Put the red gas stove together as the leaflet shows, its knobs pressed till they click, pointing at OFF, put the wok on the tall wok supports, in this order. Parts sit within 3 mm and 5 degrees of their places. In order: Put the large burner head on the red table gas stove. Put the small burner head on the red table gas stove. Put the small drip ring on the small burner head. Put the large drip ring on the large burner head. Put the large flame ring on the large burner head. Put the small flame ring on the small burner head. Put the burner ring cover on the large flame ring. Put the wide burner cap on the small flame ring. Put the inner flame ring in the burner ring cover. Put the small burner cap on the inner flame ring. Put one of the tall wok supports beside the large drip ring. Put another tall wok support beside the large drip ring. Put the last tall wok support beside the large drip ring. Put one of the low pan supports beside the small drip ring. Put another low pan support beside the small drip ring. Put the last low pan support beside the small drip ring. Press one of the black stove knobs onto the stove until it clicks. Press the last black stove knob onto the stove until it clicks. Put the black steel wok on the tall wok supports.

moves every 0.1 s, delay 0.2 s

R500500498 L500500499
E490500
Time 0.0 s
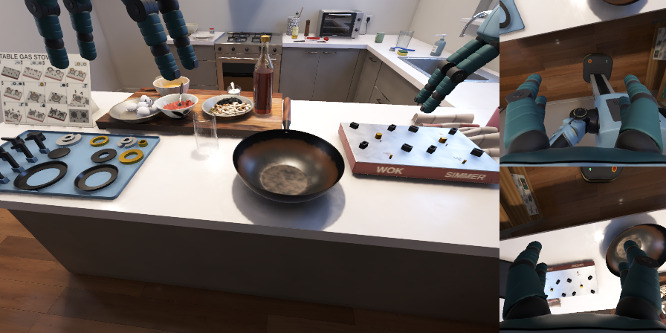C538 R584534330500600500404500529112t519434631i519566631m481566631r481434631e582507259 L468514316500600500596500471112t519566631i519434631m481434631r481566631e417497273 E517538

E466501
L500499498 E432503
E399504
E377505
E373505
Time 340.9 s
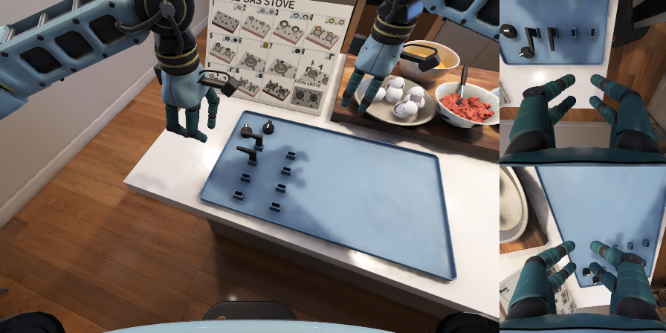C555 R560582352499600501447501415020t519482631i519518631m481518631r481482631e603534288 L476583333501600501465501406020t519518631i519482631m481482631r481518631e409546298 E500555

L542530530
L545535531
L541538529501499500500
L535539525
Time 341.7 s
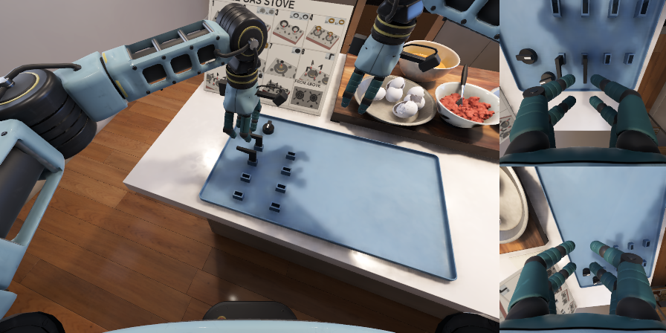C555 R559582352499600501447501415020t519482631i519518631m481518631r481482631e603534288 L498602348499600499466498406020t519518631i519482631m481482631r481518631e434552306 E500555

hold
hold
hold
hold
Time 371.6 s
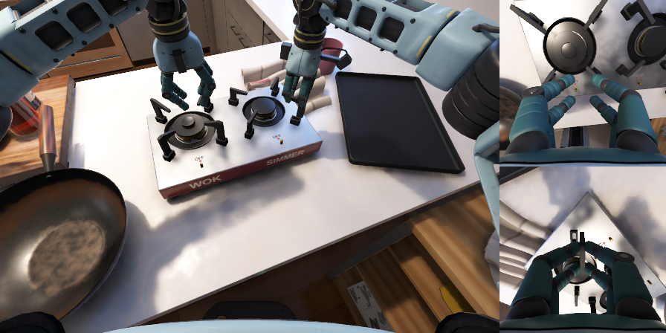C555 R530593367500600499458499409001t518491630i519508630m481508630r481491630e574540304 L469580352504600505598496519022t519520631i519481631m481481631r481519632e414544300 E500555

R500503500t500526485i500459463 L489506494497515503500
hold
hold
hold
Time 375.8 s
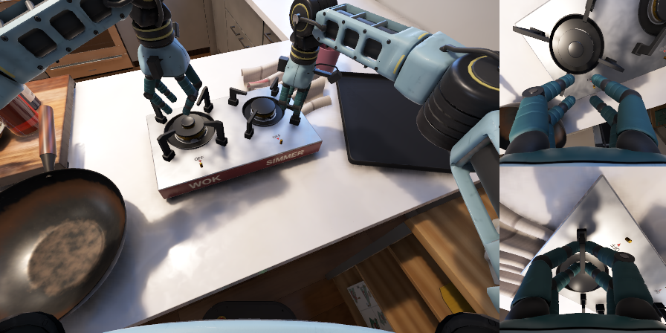C555 R530603372497600500457498410003t518490631i519509631m481509631r481490631e569546305 L463582350501600501600499491022t519520631i519481631m481481631r481519632e409545298 E500555

R501488498500499501500
R501478498500496501500t500496500
R501470495500485500500
R503466492500473499500
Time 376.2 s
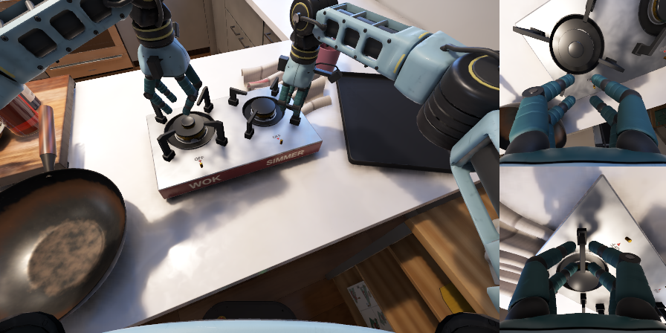C555 R530602372497600500457498410019t518482631i519517631m481517631r481483631e569546305 L463582350501600501600499491022t519520631i519481631m481481631r481519632e409545297 E500555

R505465486501461499500
R508466480501455499500
R510470473501451499500
R513474468500450499500
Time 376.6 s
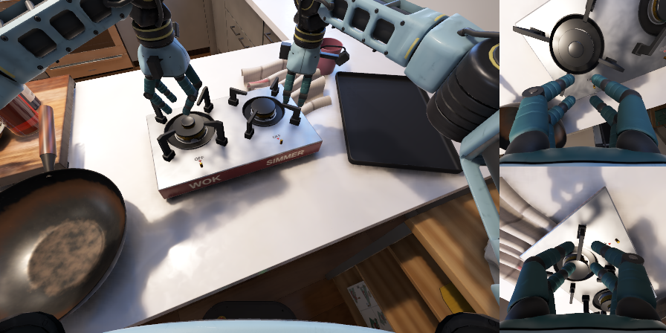C555 R530593371497600499480499402023t518481631i519520631m481520631r481481631e571541304 L463582350501600501600499491022t519520631i519481631m481481631r481519632e409545298 E500555

R514479464501449500500
R516484460503450500500
R519487452504453501500e549495478
R521490445503457501500e552497472
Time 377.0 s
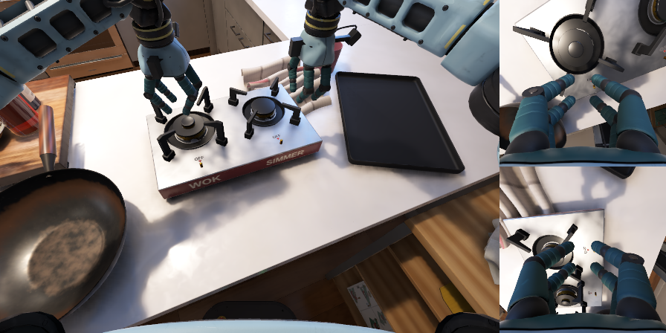C555 R533584362498600500533500406023t518481631i519520631m481520631r481481631e581537301 L463582350501600501600499491022t519520631i519481631m481481631r481519632e409545298 E500555

R522493443502460501500
R520497446501462500500
R516502457499469499500
R511506469497477498500
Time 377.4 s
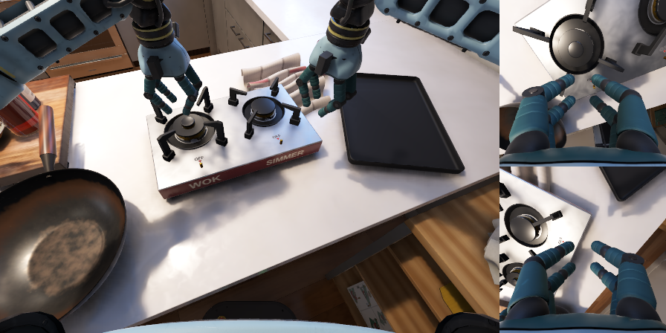C555 R539580347497600504574505433023t518481631i519520631m481520631r481481631e597536293 L463582350501600501600499491022t519520631i519481631m481481631r481519632e409545298 E500555

R506507482497487498500
hold
R500502496499498499500
hold
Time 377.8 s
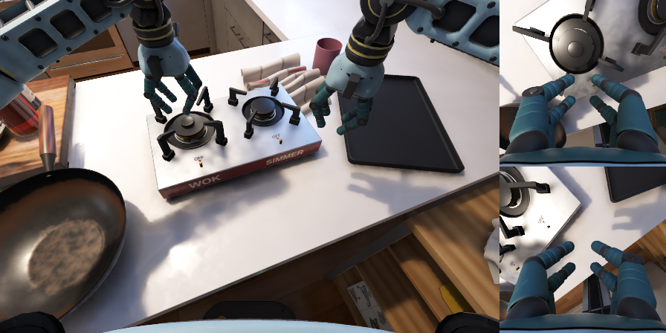C555 R544581335498600502591503458023t518481631i519520631m481520631r481481631e605538288 L463582350501600501600499491022t519520631i519481631m481481631r481519632e409545298 E500555

hold
hold
B500503503
B498511512
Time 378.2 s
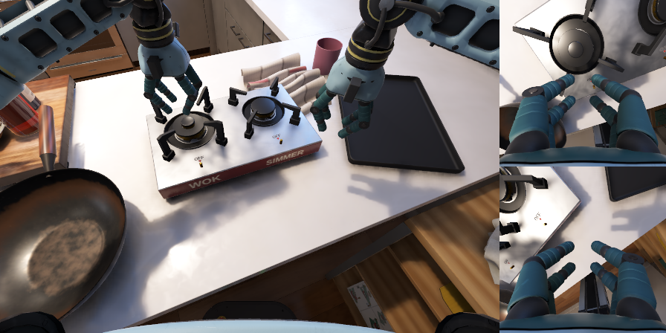C555 R544582335498600501591502459023t518481631i519520631m481520631r481481631e605538288 L463582350501600501600499491022t519520631i519481631m481481631r481519632e409545298 E500555

B496524525
B494536538
B492547549
B490554558
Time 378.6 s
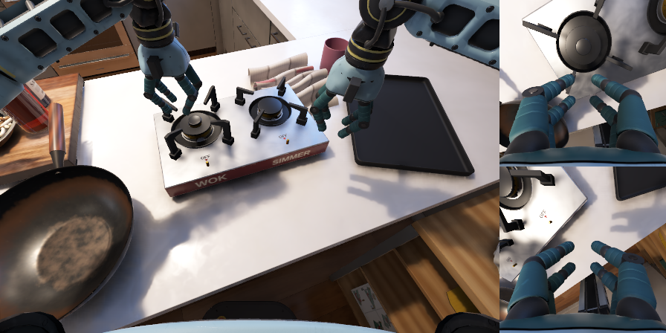C555 R543582335497600501591503459023t518481631i519520631m481520631r481481631e602538287 L462582350500600501600500491022t519520631i519481631m481481631r481519632e406545297 E500555

B489560563
B489562566
B489561565
B489558562
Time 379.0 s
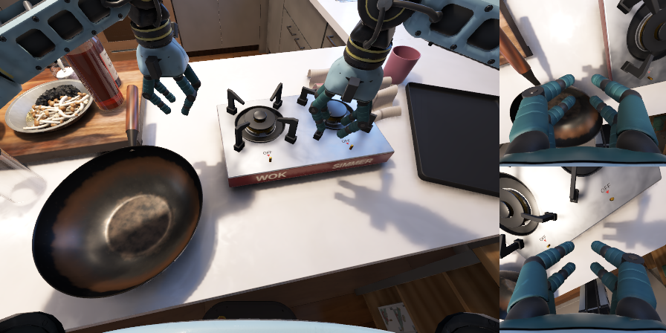C555 R543582334498600501591502459023t518481631i519520631m481520631r481481631e605538287 L463582350501600501600499491022t519520631i519481631m481481631r481519632e409545297 E500555

B490552556
B492544547
B495533535
B497521522
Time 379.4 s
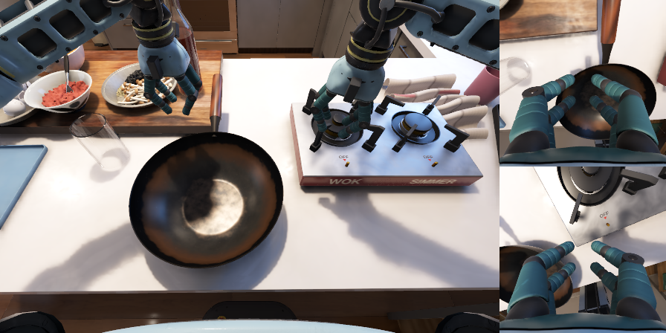C555 R544582335499600501591502459023t518481631i519520631m481520631r481481631e606538287 L464582350501600501600499491022t519520631i519481631m481481631r481519632e410545297 E500555

B499509510
B501504503
B503507502
B505514504
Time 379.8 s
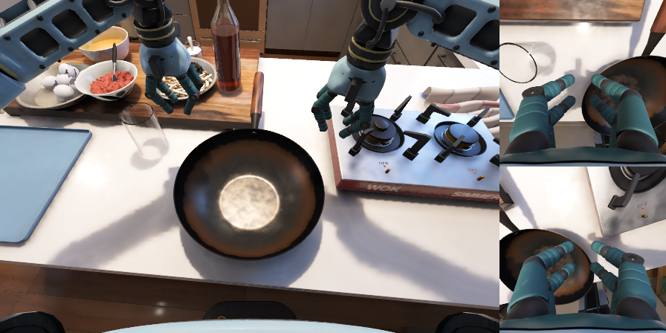C555 R545582335499600501591502459023t518481631i519520631m481520631r481481631e607538287 L464582350502600501600499491022t519520631i519481631m481481631r481519632e411545298 E500555

B507521507
B509528509
B511534512
B512538513
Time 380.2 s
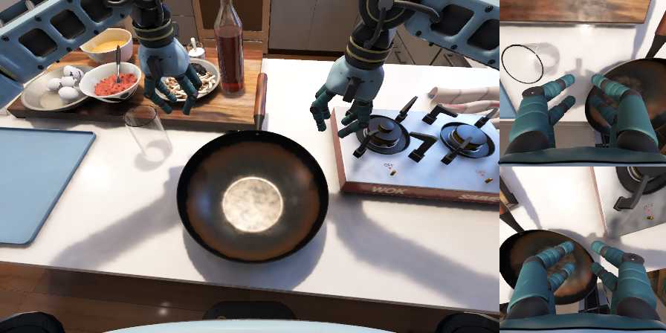C555 R543582335498600501591503459023t518481631i519520631m481520631r481481631e603538288 L463582350501600501600500491022t519520631i519481631m481481631r481519632e407545298 E500555

B514543515
B515548516
B517552518
B518556520
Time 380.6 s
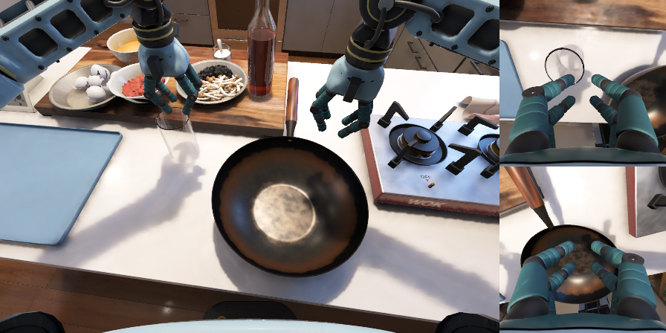C555 R544582335498600501591502459023t518481631i519520631m481520631r481481631e604538288 L463582350501600501600499491022t519520631i519481631m481481631r481519632e408545298 E500555

B519560521
B520564522
B521567523
B522569524
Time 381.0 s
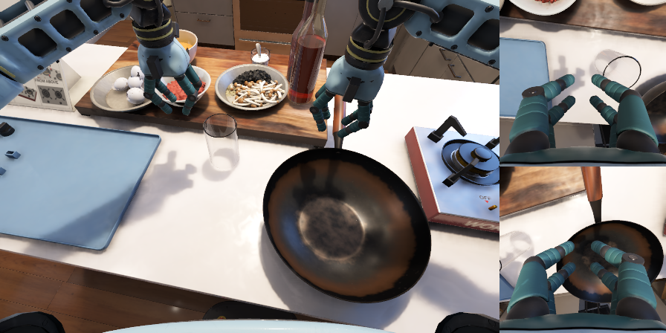C555 R544582335498600501591502459023t518481631i519520631m481520631r481481631e604538288 L463582350501600501600499491022t519520631i519481631m481481631r481519632e408545298 E500555

B522570525
B522571525
B523572525
R500499498 B523573525
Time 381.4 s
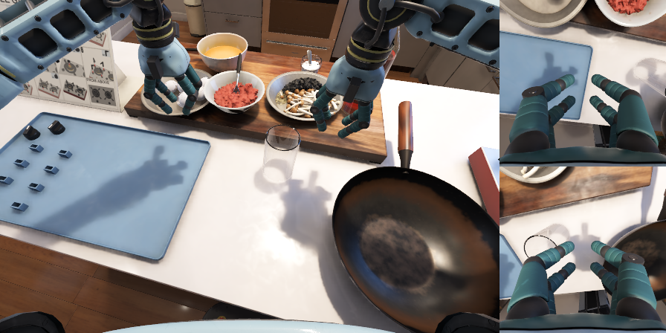C555 R544582335498600501591502459023t518481631i519520631m481520631r481481631e605538287 L463582350501600501600499491022t519520631i519481631m481481631r481519632e409545298 E500555

B523573525
B522572525
B522570524
B521568524
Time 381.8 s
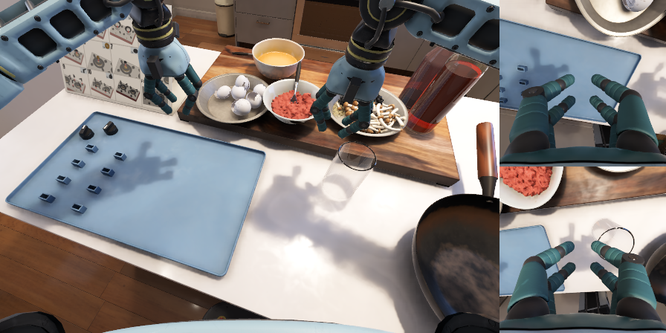C555 R544582335498600501591502459023t518481631i519520631m481520631r481481631e605538287 L463582350501600501600499491022t519520631i519481631m481481631r481519632e409545298 E500555

B521565523
B520562522
B519559520
B517556519
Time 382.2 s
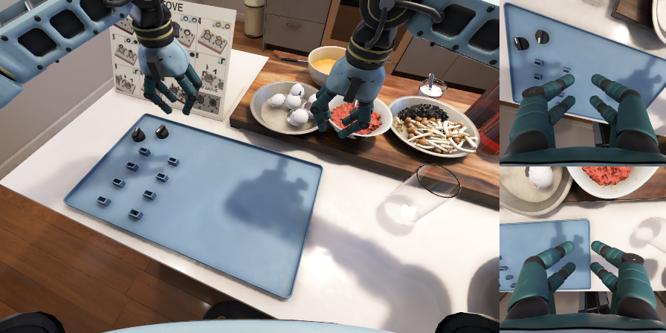C555 R544582335498600501591502459023t518481631i519520631m481520631r481481631e605538287 L463582350501600501600499491022t519520631i519481631m481481631r481519632e409545298 E500555

B516551518
B515546516
B514542515
B512537513
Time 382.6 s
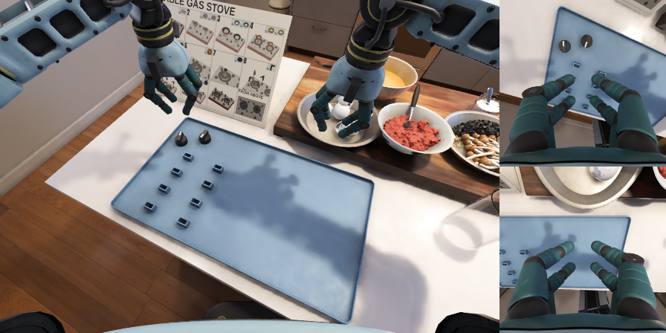C555 R544582335498600501591502459023t518481631i519520631m481520631r481481631e603538289 L463582350501600501600499491022t519520631i519481631m481481631r481519632e407545298 E500555

B510531511
B508525508
B506519506
B504513505
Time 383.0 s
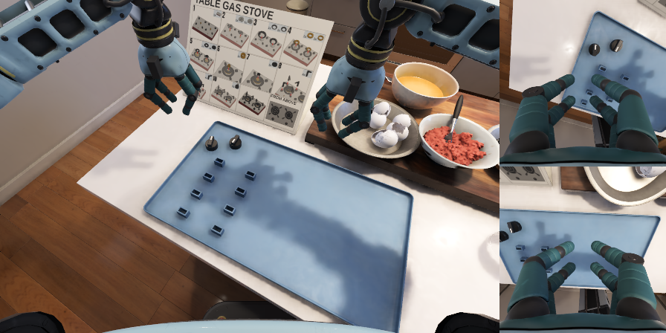C555 R544582335499600501591502459023t518481631i519520631m481520631r481481631e606538287 L463582350501600501600499491022t519520631i519481631m481481631r481519632e410545297 E500555

B503507503
hold
hold
hold
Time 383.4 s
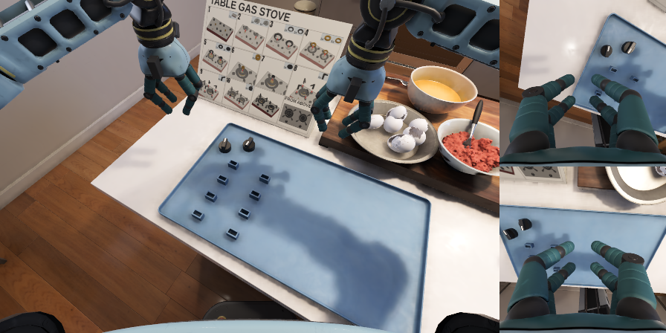C555 R544582335498600501591502459023t518481631i519520631m481520631r481481631e606538287 L464582350501600501600499491022t519520631i519481631m481481631r481519632e409545298 E500555

hold
hold
hold
hold
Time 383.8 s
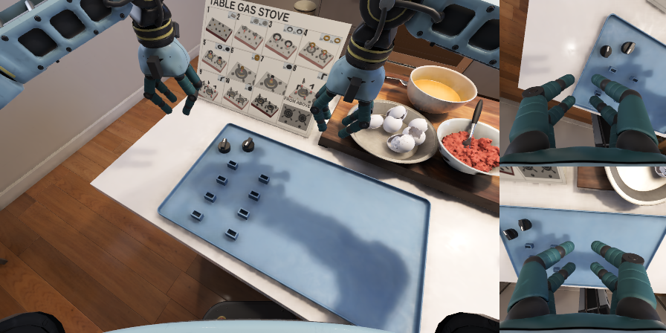C555 R544582335498600501591502459023t518481631i519520631m481520631r481481631e605538288 L463582350501600501600499491022t519520631i519481631m481481631r481519632e408545298 E500555

hold
L507506500499500501500
L514513501
L524524503
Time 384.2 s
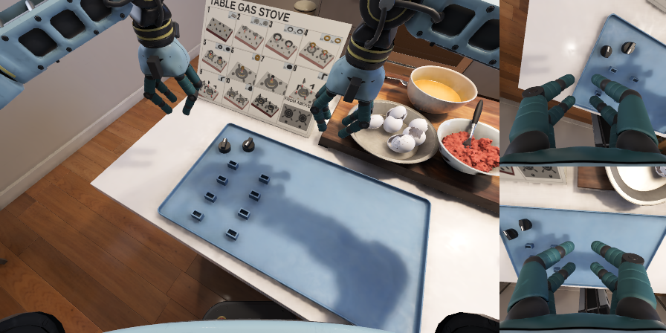C555 R544582335498600501591502459023t518481631i519520631m481520631r481481631e605538288 L464582350501600501600499491022t519520631i519481631m481481631r481519632e409545298 E500555

L531533504500501501500
L535542504500503501500
L536548504500505500500
L532549503501506500500
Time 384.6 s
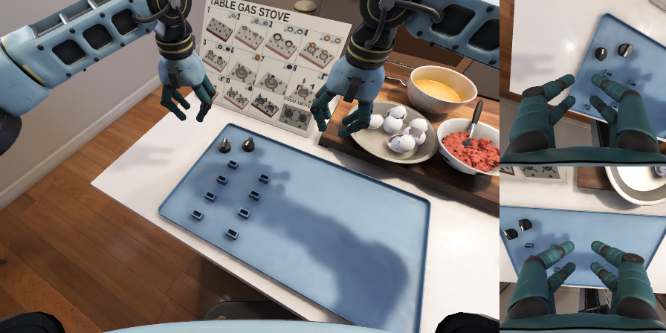C555 R544582335498600501591502459023t518481631i519520631m481520631r481481631e605538288 L471590351500600500600500490022t519520631i519481631m481481631r481519632e414547300 E500555

L525548502501507499500
L516541501
L509532500501504499500
L504520500
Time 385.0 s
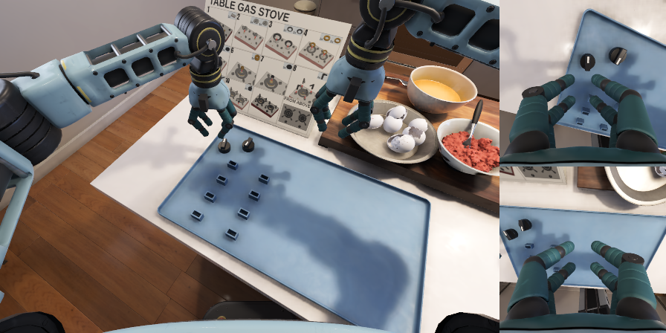C555 R544582335498600501591502459023t518481631i519520631m481520631r481481631e605538287 L480605353499600499599501484022t519520631i519481631m481481631r481519632e421553303 E500555

hold
hold
hold
hold
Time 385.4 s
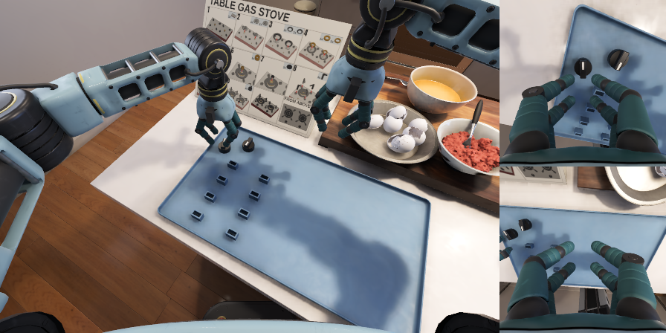C555 R544582335498600501591502459023t518481631i519520631m481520631r481481631e605538288 L482612353500600500598500482022t519520631i519481631m481481631r481519632e423557304 E500555

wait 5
L499499498
L498499498
hold
hold
hold
L500504499
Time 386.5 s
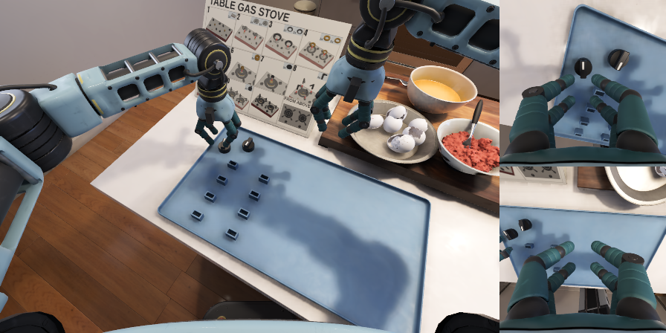C555 R544582335498600501591502459023t518481631i519520631m481520631r481481631e605538288 L482612353500600500598500482022t519520631i519481631m481481631r481519632e423557304 E500555

L500509499500499500500
L500515498
L500519498
L500521498500499500500
L499520499
